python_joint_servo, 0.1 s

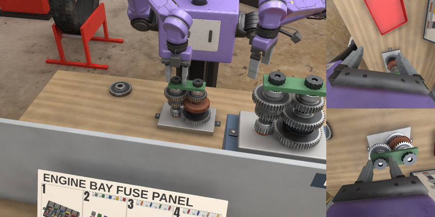R joints 153 3 40 87 6 -89 69, 476 -33 992, 0 0 -100, 2 100 0, 45. L joints 148 51 59 102 -10 -125 -28, 439 241 1046, 0 0 -100, 90 -45 0, 94. Torso joints 597. Base. Camera 1388 95 1662, -74 -14 -66, -18 98 -1
right.servo_j([2.670, 0.055, 0.700, 1.510, 0.107, -1.558, 1.200])
right.gripper.move(0.045)
left.servo_j([2.587, 0.883, 1.032, 1.776, -0.169, -2.174, -0.493])
left.gripper.move(0.094)
torso.move(0.597)
base.move(0.000, 0.000, 0.000)

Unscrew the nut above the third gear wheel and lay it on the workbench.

right.servo_j([2.760, -0.065, 0.560, 1.510, 0.279, -1.515, 1.699])
